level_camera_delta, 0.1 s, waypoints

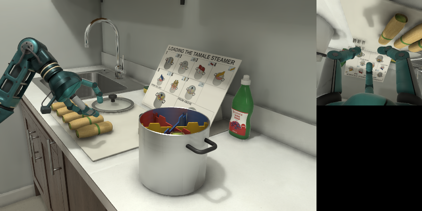R -201 321 827, 59 73 35, -35 -16 92, 47, tips 0 -32 152, 28 16 152, -27 16 153. Camera 449, 1 35 94, 100 -2 0

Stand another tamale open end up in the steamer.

R447535528530512494501t500500500i499500500m500500500
